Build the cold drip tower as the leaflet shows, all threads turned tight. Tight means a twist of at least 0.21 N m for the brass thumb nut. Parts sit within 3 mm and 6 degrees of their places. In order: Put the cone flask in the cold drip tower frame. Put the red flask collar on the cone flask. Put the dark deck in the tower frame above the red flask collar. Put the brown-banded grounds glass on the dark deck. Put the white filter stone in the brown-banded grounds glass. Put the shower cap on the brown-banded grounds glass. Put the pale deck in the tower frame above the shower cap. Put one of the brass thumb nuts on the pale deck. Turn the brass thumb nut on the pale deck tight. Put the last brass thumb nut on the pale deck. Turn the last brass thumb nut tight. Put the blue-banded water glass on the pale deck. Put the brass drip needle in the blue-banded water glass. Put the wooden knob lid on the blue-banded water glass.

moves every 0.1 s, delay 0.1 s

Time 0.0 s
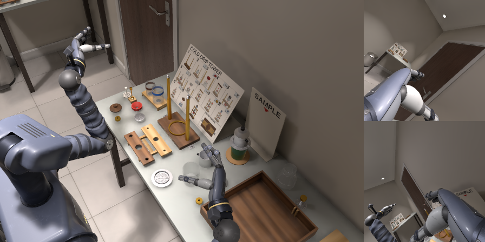C547 R506706400426506567559457568096t515488623i521606624m504606625r487607622l472604602e496771304 L418678522569501573572514432096t515512623i521394624m504394625r487393622l472396602e417761465

hold
B505500495
B519500482
B534499466
R507503502 L509502503 B544498456
B546498455
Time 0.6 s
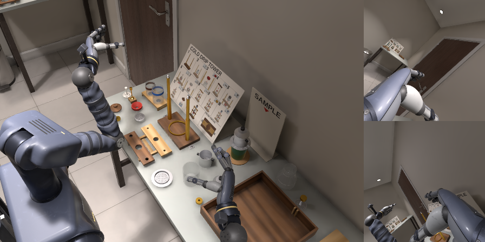C547 R520706397433506574565457563096t515488623i521606624m504606625r487607622l472604602e502771302 L443678526575501566565514426096t515512623i521394624m504394625r487393622l472396602e437761469

R502500498 B539499463
B523499477
R493497499 B508500488
L490498498 B500500486
B499500471
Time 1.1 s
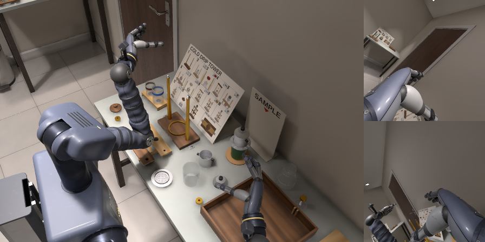C547 R533706391440506579570457557096t515488623i521606624m504606625r487607622l472604602e506771299 L468678527580501559559514420096t515512623i521394624m504394625r487393622l472396602e457761471

L502500499 B499500453
R505502498 L507500498 B500500440
R502501497 B500500434
B500500433
L498500500 B500500438
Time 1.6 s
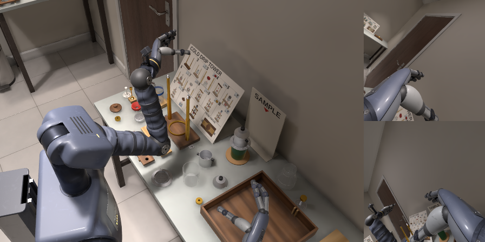C547 R536706365458505591581457540096t515488623i521606624m504606625r487607622l472604602e489771281 L502678511591501541540514409096t515512623i521394624m504394625r487393622l472396602e478761460

B500500447
L501501501 B500500460
L499500501 B500500476
hold
R499499503 L497500503
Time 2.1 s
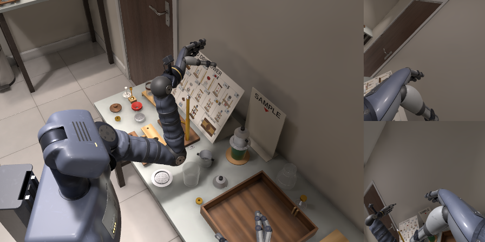C547 R535706349470505595586457529096t515488623i521606624m504606625r487607622l472604602e477771272 L520678499596501529528514405096t515512623i521394624m504394625r487393622l472396602e490761451

hold
hold
hold
R500500499
hold
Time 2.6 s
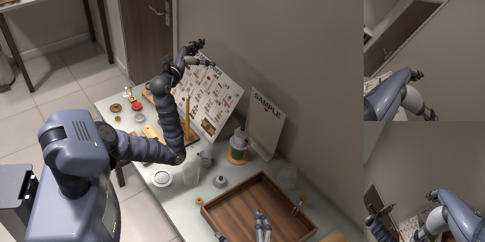C547 R535706350470505595585457529096t515488623i521606624m504606625r487607622l472604602e477771272 L519678500596501529528514405096t515512623i521394624m504394625r487393622l472396602e490761451

hold
hold
Li501500500r500505501
Lm501500500r500528499l501515506
Li502500500m502500500r501560478l505546502
Lr502559452l507563478
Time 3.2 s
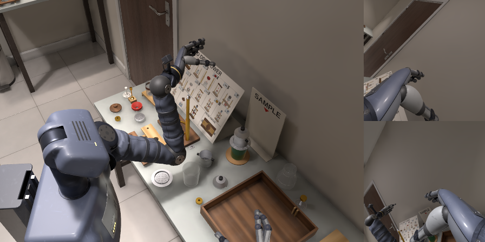C547 R535706350470505595585457529096t515488623i521606624m504606625r487607622l472604602e477771272 L519678500596501529528514405096t515512623i522394624m504394625r487412622l472405606e490761451

Lr504534447l506547454
Lr502508466l504519457
Ll500500479
Ll500498495
L502500499501501501500t500494501i501510501m500507500l500500497
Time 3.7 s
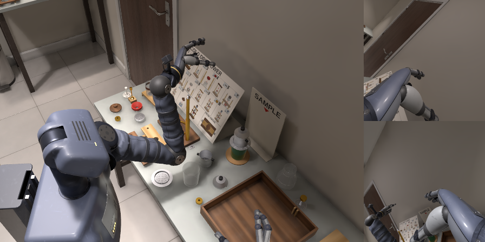C547 R535706350470505595585457529096t515488623i521606624m504606625r487607622l472604602e477771272 L519678500596501529528514405096t515512623i523394624m506394625r490460567l478461562e490761451

L507499496503502502500t500488501i501515501m500512500
L514503492505503504500t500488501i500513500m500512500
L523512488508506507500t500494500i500504500m500510500
L530521484512509510500t500495500i500502500m500505500
L534527482516511513500i500502500m500501500
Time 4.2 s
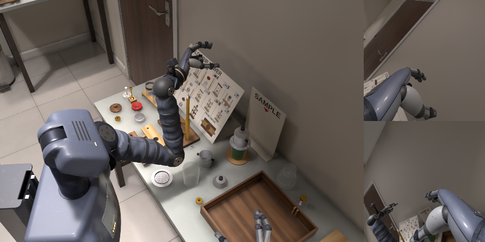C547 R535706350470505595585457529096t515488623i521606624m504606625r487607622l472604602e477771272 L527681496597507522520526405076t515500624i524409625m506408625r490460566l478461559e485767451

L535529482518512514500t500489501i500506500m500503500r500500498l501499499e468523511
L534529483518512514500t500498500i500501500m500501500r500500499l501500500e468517517
L533528483518513515500i500499500
L531527483518513515500r500500501
L530526484518513515500
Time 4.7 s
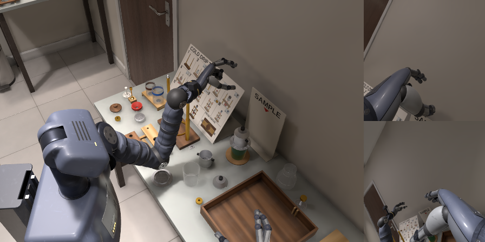C547 R535706350470505595585457529096t515488623i521606624m504606625r487607622l472604602e477771272 L546698486595530506487556418069t515495624i524411625m506410625r490460565l479461559e469775459

L530525484518513515500
L529524485518513514500
L528524485518513514500
L528524485519513515500
L529524484519513515500
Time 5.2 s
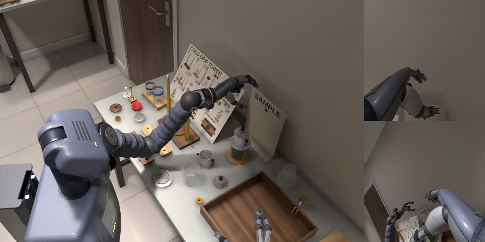C547 R535706350470505595585457529096t515488623i521606624m504606625r487607622l472604602e477771272 L561713477583555499453571448070t515496624i524411625m506410625r490460566l479461559e463769472

L529524484518513515500
L528524484518513515500
L528524484518512515500
L529524484518512514500
L530524484518513514500
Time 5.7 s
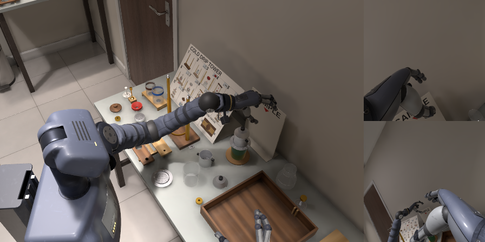C547 R535706350470505595585457529096t515488623i521606624m504606625r487607622l472604602e477771272 L577728468564577504424564486070t515496624i524411625m506410625r490460566l479461559e469757480

L530525483518513515500
L530526482518513515500
L532527481519513515500
L533529480519513514500
L533531478518513514500
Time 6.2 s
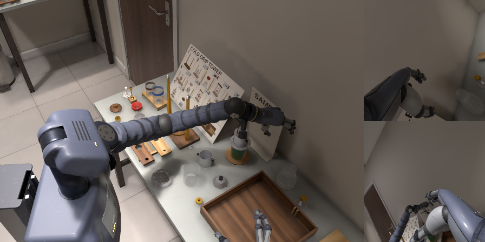C547 R535706350470505595585457529096t515488623i521606624m504606625r487607622l472604602e477771272 L593744460543588519411538524070t515496624i524411625m506410625r490460566l479461559e485746474

L532534478518512514500
L530537480517512513500
L524537483515510511500
L515533489511507508500
L507524495507504505500
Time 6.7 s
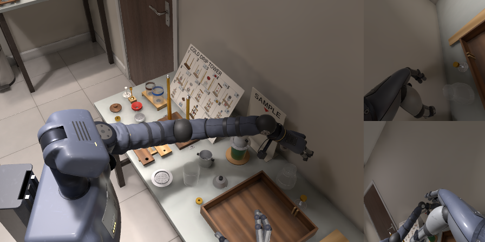C547 R535706350470505595585457529096t515488623i521606624m504606625r487607622l472604602e477771272 L607764450526588539413505549070t515496624i524411625m506410625r490460566l479461559e499739459

L502512499503502502500
hold
hold
hold
hold
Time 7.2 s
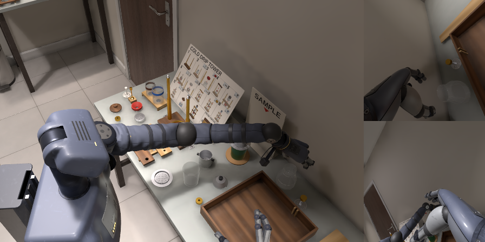C547 R535706350470505595585457529096t515488623i521606624m504606625r487607622l472604602e477771272 L608769450525588541414500552070t515496624i524411625m506410625r490460566l479461559e500739457

L499491501
L498482503
L496479507
L493483511
L492491514
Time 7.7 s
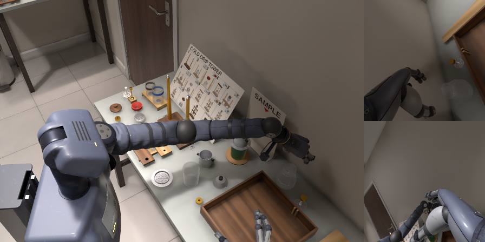C547 R535706350470505595585457529096t515488623i521606624m504606625r487607622l472604602e477771272 L606761453525587542414500552070t515496624i524411625m506410625r490460566l479461559e499737460

L492501515
L495512511
L499519504
L503521494
L506521487
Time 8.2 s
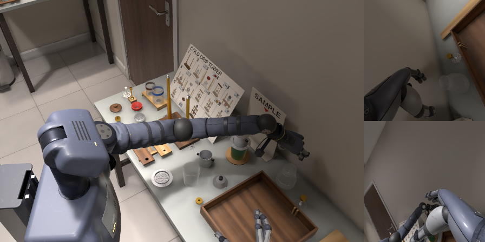C547 R535706350470505595585457529096t515488623i521606624m504606625r487607622l472604602e477771272 L605767456525588541414500552070t515496624i524411625m506410625r490460566l479461559e497740462

L507520486
L505521487
L502520493
L501518498
L500510500
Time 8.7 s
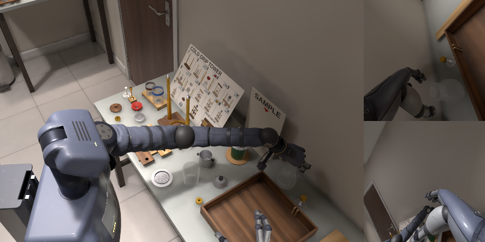C547 R535706350470505595585457529096t515488623i521606624m504606625r487607622l472604602e477771272 L607778451525588541414500552070t515496624i524411625m506410625r490460566l479461559e498744457

hold
hold
hold
hold
L500509500
L500517500
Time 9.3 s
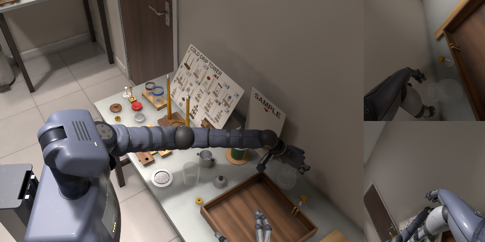C547 R535706350470505595585457529096t515488623i521606624m504606625r487607622l472604602e477771272 L607780451525588541414500552070t515496624i524411625m506410625r490460566l479461559e498744457

L499519500
L500515500
L500509500
hold
hold
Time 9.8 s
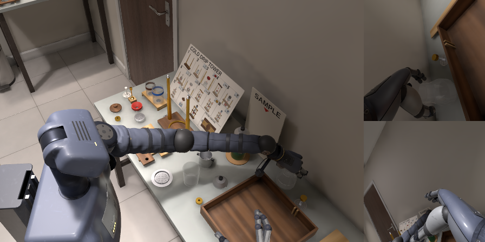C547 R535706350470505595585457529096t515488623i521606624m504606625r487607622l472604602e477771272 L607787451525588541414500552070t515496624i524411625m506410625r490460566l479461559e497747456

hold
Lt500494500i500505500m501505500
hold
Li500505500m500505500
Lt500495500i500505500m500505500
Lt500496500i500505500m500505500
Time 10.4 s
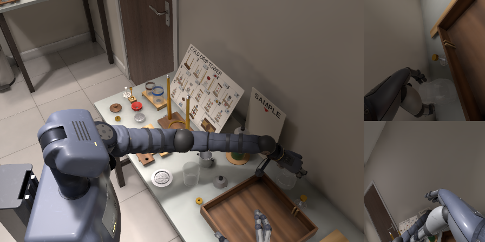C547 R535706350470505595585457529096t515488623i521606624m504606625r487607622l472604602e477771272 L607787451525588541414500552058t515490624i524417625m506416625r490460566l479461559e497747456

Lt500496500i500505500m500505500
Lt500496500i500505500m500505500
Lt500496500i500505500m500505500
Lt500496500i500501500m500505500
Lt500498500i500501500m500501500
Lt500491499i499504500m500503499r500499498l500500499
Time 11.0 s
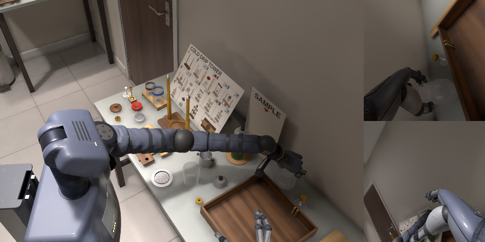C547 R535706350470505595585457529096t515488623i521606624m504606625r487607622l472604602e477771272 L607787451525588541414500552048t515485624i524422625m506423626r490460566l479461559e497747456

Lt501484498i499508499m500506498r500500497l500500497
L500496500t501482497i499509499m500508498
L500489500t501482497i499510499m500509498r500500497l501500497
L497478501r500500497l501499497
L490468502i499510498r500500497
L481461503500499500500t501482497m499509498r500500497l500500498
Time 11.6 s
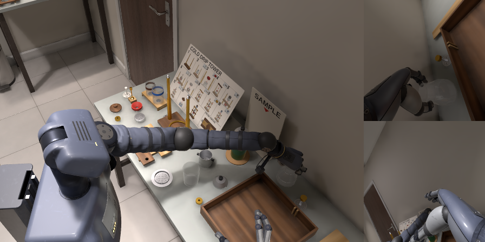C547 R535706350470505595585457529096t515488623i521606624m504606625r487607622l472604602e477771272 L605779452525588541414500552046t515484624i524423626m507424625r491460561l479460554e496745459

L472460505500498500500r500500497l500500498e486497528
L463464505500498500500
L456472503500498500500
L449480499500498501500r499499498l500499499
L443488496500497501500
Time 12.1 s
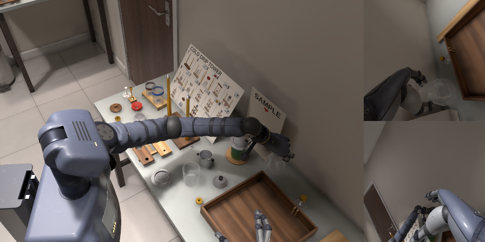C547 R535706350470505595585457529096t515488623i521606624m504606625r487607622l472604602e478771272 L585762453524587543413501549045t515484624i523423625m506424625r490460558l479460552e485747475

L439492493500497501500
L437492491499497501500
L438492490r500498499l500499499
L441492490500498501500
L448492491
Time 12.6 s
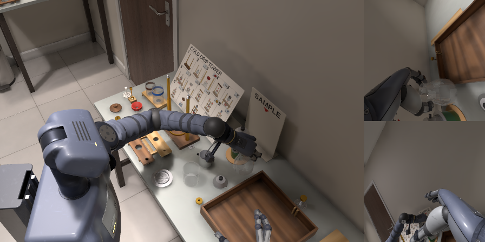C547 R535706350470505595585457529096t515488623i521606624m504606625r487607622l472604602e478771272 L552757448523587543411501545045t515484624i523424625m506424625r490458556l478459551e467749487

L459493493500498502500
L473495495
L488498498
hold
hold
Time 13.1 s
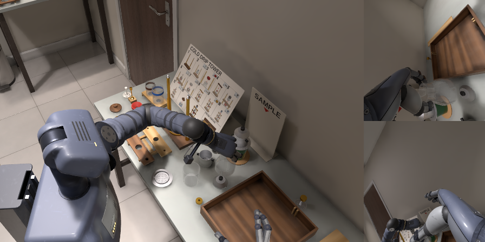C547 R535706350470505595585457529096t515488623i521606624m504606625r487607622l472604602e478771272 L539755446521587544410500543045t515484624i523424625m506424625r490458556l478458551e463748490

hold
B500500504
B498500514
B496500529
R499499502 B494500544
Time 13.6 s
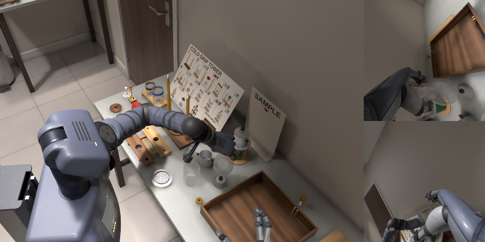C547 R535706355466505594584457533096t515488623i521606624m504606625r487607622l472604602e481771275 L535755450519588545408499540045t515484624i523424625m506424625r490458556l478458551e457748492

L498499502 B493500556
B491500564
R499500501 B490499570
L499499500 B490499572
B491499569
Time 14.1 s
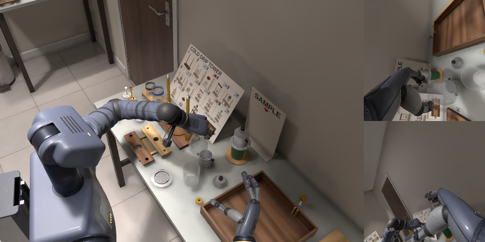C547 R529706384444505583574457552096t515488623i521606624m504606625r487607622l472604602e496771293 L507755476508588548401500516045t515484624i523424625m506424625r490458556l478458551e420748497

B492499563
B493500555
B494500543
R501500498 L501499498 B496500530
B498500515
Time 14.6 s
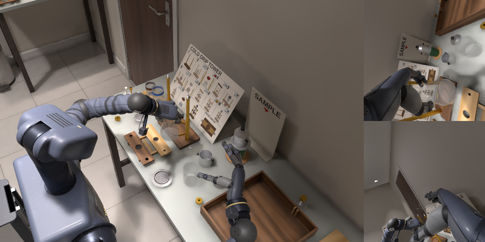C547 R520706404430506571563457565096t515488623i521606624m504606625r487607622l472604602e505771308 L481755491499588548400500498045t515484624i523424625m506424625r490458556l478458551e392748495

R502500498 L502499498t500482497r500499500
L502500499
hold
hold
L499499500
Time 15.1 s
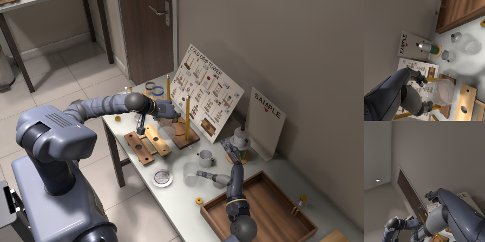C547 R520706404429505571562457566096t515488623i521606624m504606625r487607622l472604602e506771309 L480755491498588548400500497045t515484624i523424625m506424625r490457556l478458551e392748495

R499500500
hold
hold
hold
L500492504500499500500
L501487509
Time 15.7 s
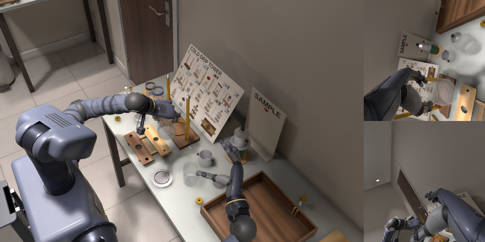C547 R520706404429505571562457565096t515488623i521606624m504606625r487607622l472604602e505771309 L480755491498588548400500497045t515484624i523424625m506424625r490457556l478458551e392747495

L502492517500498500500
L502501524500497500500
L501511533500495500500
L499520540500494500500
L497525542500494500500
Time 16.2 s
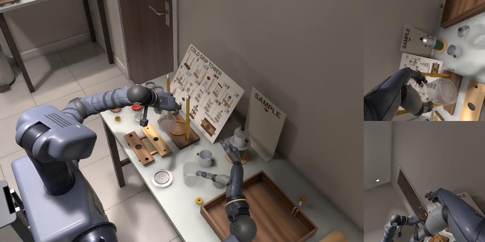C547 R520706404429505571562457565096t515488623i521606624m504606625r487607622l472604602e505771309 L481755504495588548400499490045t514484624i523424625m506424625r490457556l478458551e389746496

L497526539501494499500
L501523530501495499500
L507519520500496500500
L517516512500496500500
L524515507501496500500
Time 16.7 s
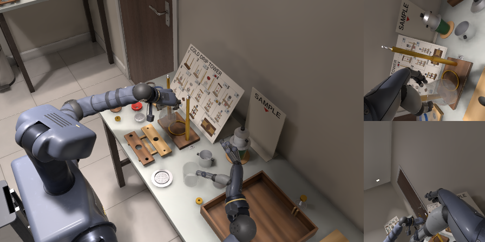C547 R520706404429506571562457565096t515488623i521606624m504606625r487607622l472604602e506771309 L482768521490588547402499481045t514484624i523424625m506424625r490457556l478458551e389749494

L525517502501497500500
L521518499501498499500
L512518498500498499500
L504515499
L501510499
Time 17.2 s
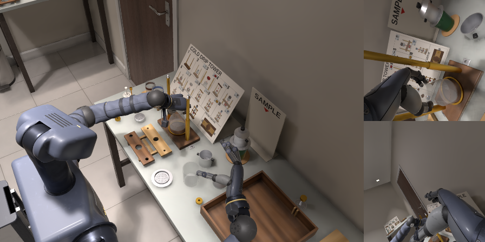C547 R520706404429505571562457565096t515488623i521606624m504606625r487607622l472604602e506771309 L492777522488588546403500476045t514484624i523424625m506424625r490457556l478458551e397755491

L500503500
hold
hold
hold
hold
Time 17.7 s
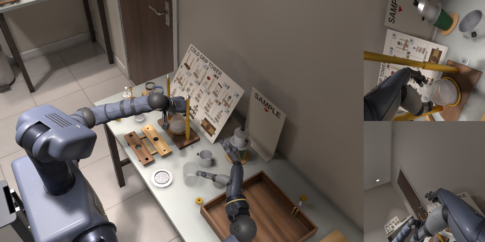C547 R520706404429505571562457565096t515488623i521606624m504606625r487607622l472604602e505771309 L492779522488588547403500476045t514484624i523424625m506424625r490457556l478458551e397755491

hold
L500500500
L499501501500500499500
L499503500
L500504500
L501504499
L500504499
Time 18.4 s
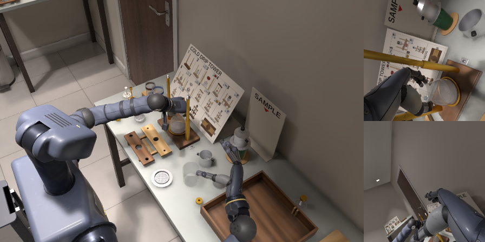C547 R520706404429505571562457565096t515488623i521606624m504606625r487607622l472604602e505771309 L492781522489588547403501476045t514484624i523424625m506424625r490457556l478458551e396756491

L500504500
L499504500
L499503500
Lt503482497m501508498
hold
